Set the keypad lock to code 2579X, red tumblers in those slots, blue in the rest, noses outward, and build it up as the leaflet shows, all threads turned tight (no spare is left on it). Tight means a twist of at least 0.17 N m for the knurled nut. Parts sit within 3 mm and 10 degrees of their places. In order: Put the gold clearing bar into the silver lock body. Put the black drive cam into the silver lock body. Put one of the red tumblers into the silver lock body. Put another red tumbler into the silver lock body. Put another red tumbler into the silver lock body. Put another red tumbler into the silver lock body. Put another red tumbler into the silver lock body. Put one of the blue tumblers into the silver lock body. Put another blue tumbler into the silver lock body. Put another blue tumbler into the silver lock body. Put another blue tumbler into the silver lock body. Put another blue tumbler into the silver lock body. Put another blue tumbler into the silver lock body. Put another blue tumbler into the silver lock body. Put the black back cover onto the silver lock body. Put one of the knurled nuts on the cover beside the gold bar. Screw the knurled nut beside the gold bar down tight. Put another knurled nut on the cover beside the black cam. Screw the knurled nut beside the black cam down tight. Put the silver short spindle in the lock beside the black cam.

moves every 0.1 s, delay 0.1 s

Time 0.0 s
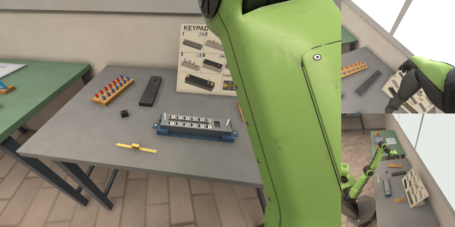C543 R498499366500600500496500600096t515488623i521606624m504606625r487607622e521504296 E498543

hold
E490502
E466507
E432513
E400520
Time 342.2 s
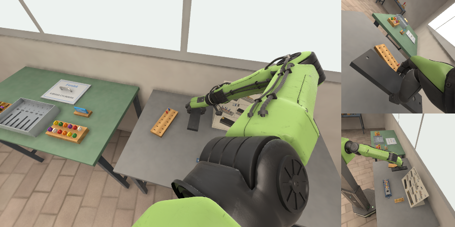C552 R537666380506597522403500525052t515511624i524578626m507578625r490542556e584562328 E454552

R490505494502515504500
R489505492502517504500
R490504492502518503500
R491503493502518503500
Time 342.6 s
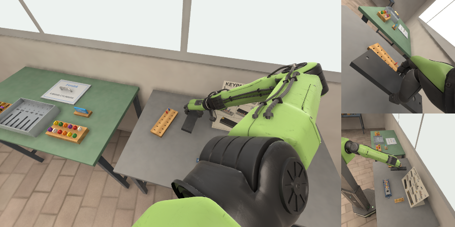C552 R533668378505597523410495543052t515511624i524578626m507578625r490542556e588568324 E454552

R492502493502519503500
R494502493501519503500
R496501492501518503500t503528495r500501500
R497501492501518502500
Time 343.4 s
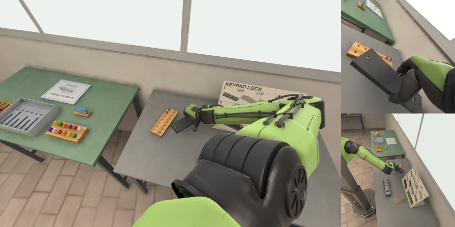C552 R530670371510597522445487583052t516511624i524578626m507578625r490543556e593585311 E454552

R502501487499519500500
R503501485498518500500
R503502483498518500500
R504502481497518499500
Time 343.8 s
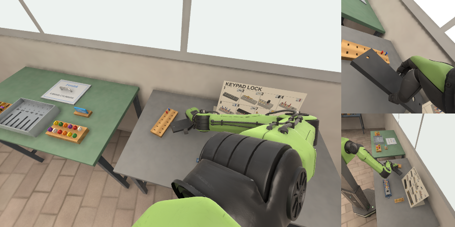C552 R531670367515597518467488594052t516511624i524578626m507578625r490543556e592595305 E454552

R503502480497518499500
R503503478496518499500
R503503476495518498500
R502503477495516498500
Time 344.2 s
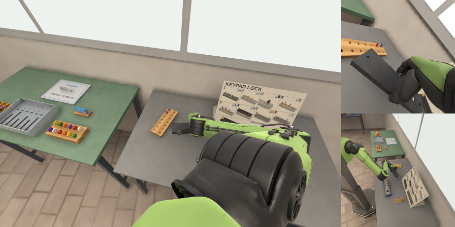C552 R533672357520598507496493600052t516511624i524578626m507578625r490543556e589604298 E454552

R500502481496512498500
R500501487497507499500
R500500494499503499500
Rt500528495
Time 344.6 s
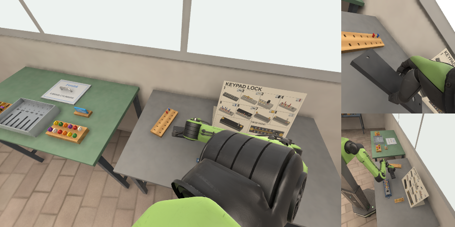C552 R534673349522597497514500599052t516511624i524578626m507578625r490543556e586612293 E454552

hold
R499500499500500500500
B496500499
B486500496
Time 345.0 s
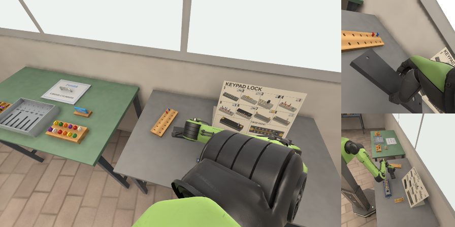C552 R534673349522597497515500599052t515511624i524578626m507578625r490543556e586612293 E454552

B471500493
B457500495
B446499495
B441499492
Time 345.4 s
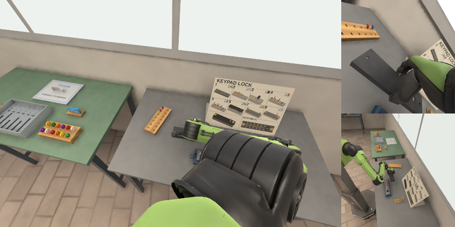C552 R534673348523597496515500599052t515511624i524578626m507578625r490543556e586612291 E454552

B441499489
B446499488
B454499490
B468499492
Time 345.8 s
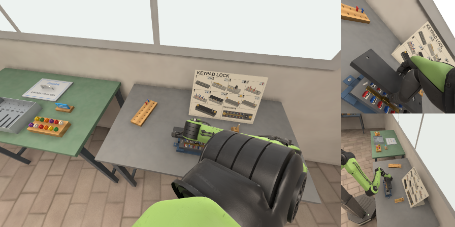C552 R534673349522597497515500599052t515511624i524578626m507578625r490543556e587612291 E454552

B483499496
hold
hold
hold
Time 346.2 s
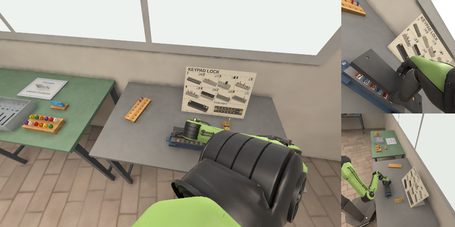C552 R533673349522598497515500599052t515511624i524578626m507578625r490543556e585612294 E454552

hold
hold
hold
hold
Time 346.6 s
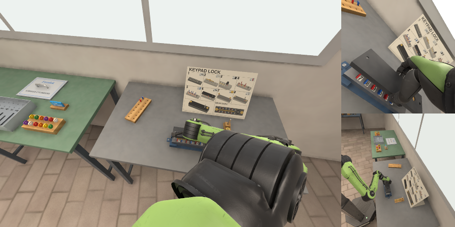C552 R534673349522597497515500599052t515511624i524578626m507578625r490543556e586612293 E454552

hold
R498495499 B500500500
R497491498500501499500
R497492498t502528495m499486496
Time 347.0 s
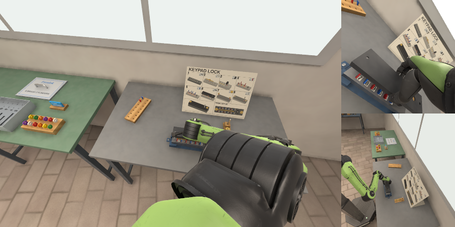C552 R534672348523597497515500599052t515511624i524578626m507578625r490543556e586612293 E454552

hold
hold
hold
hold
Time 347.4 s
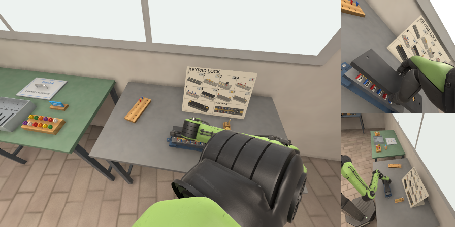C552 R533670348523597497516500599052t516511624i524578626m506578625r490543556e585612293 E454552

R500505499e501504500
R500513499e501513500
R499520499e500520500
R499522500e500522500
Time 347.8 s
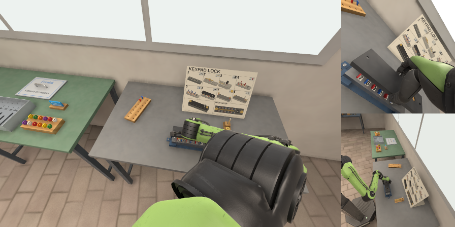C552 R533671348523597496516500599052t516511624i524578626m506578625r490543556e585613293 E454552

R499518500e500520501
R499510499e501512501
Re501504501
hold
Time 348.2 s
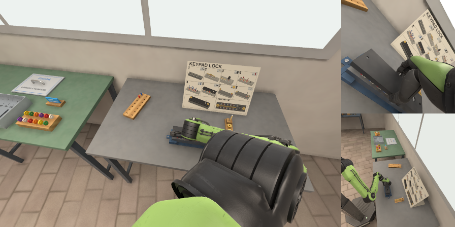C552 R533671348523597496516500599052t516511624i524578626m506578625r490543556e585613293 E454552

hold
R500500500
hold
R500500500
R500500499500499500500
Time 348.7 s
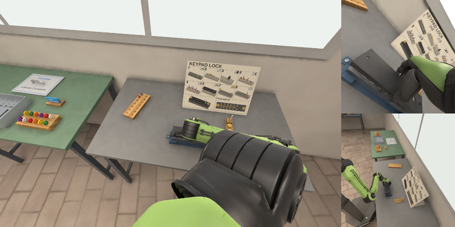C552 R533671348523597496516500599052t516511624i524578626m506578625r490543556e585612293 E454552

hold
R500500499
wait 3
R500501500
R500503500e501503501
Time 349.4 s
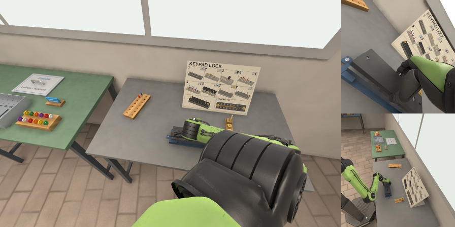C552 R533671348523597497515500599052t516511624i524578626m506578625r490543556e585612293 E454552

R499505500e501505501
R499503499e501504501
hold
hold
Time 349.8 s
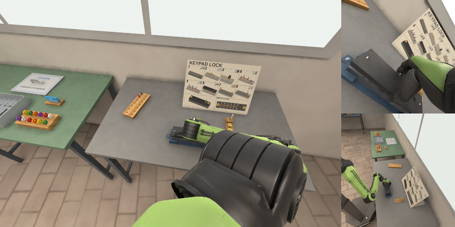C552 R533671348523597497515500599052t516511624i524578626m506578625r490543556e585612293 E454552

hold
R500501500
R500505500e501505500
R499507500e501508501
R499505499e501507501
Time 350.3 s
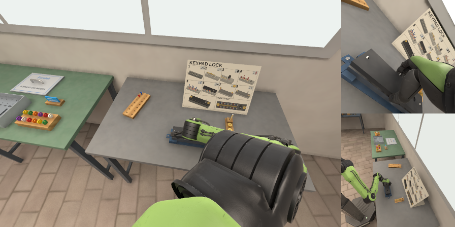C552 R533671348523597497515500599052t516511624i524578626m506578625r490543556e585612293 E454552

hold
hold
hold
hold
R500501500t501517498i499491499m500491498
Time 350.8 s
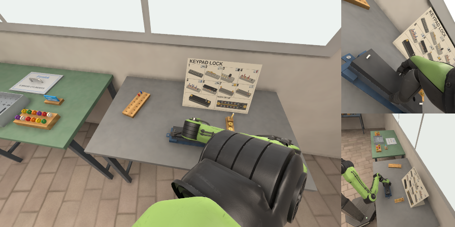C552 R533671348523597497515500599052t516511624i524578626m506578625r490543556e585612293 E454552

Rt500503500i500499500m500498500
Rt500499500i500501500m500501500
Rt500498500i500503500m500503500
Rt500497500i500504500m500504500
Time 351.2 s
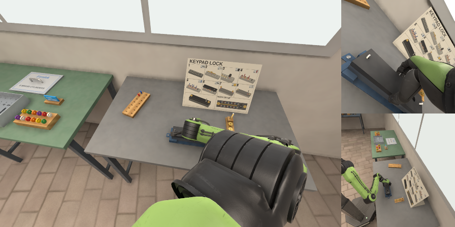C552 R533671348523597497515500599056t516508624i524580626m506579625r490543556e585612293 E454552

Rt500495500i500507500m500507500r500499502
Rt500492500i500511500m500511500r500499505
Rt499495500r500497506
Rr500498506
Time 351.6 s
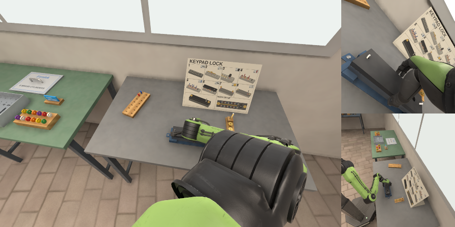C552 R533671348523597497515500599073t516502625i524590626m506589626r490542559e585612293 E454552

Rr500499505
hold
Ri499500500
Rr500500501
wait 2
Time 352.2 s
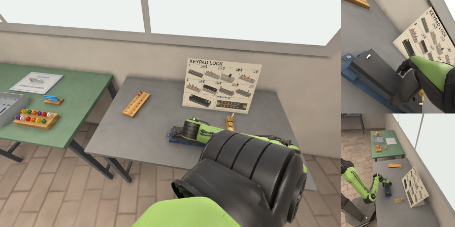C552 R533671348523597497515500599076t515501625i523592626m506592625r490540566e585612293 E454552

R500498500
R500492500e501492500
R500484500e501483500
R500477500e501476500
R500474500e502474501
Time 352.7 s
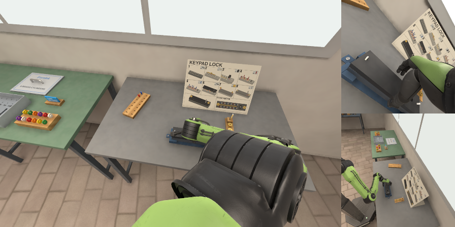C552 R533671348523597497515500599076t515501625i523592626m506592625r490540566e585612293 E454552

R500472500e502474502
R500474500500500501500e501475501
R500480500e500477499
R500488500e500485499
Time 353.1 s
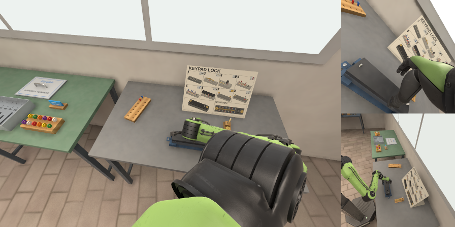C552 R533670348523597497515499599076t515501625i523592626m506592625r490540566e586611294 E454552

R500496500
hold
hold
hold
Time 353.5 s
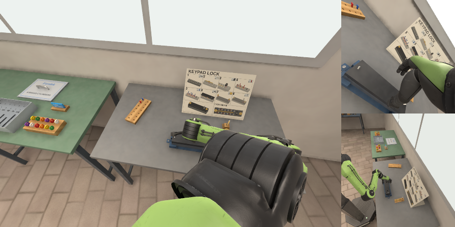C552 R533671348522597497515500599076t515501625i523592626m506592625r490540566e586612293 E454552

hold
R501501509502497500500t500508500i500493500m500492500
R502502521504494501500t500511500i500489500m500488500
R505505533506490501500t500511500i500490500m500488500
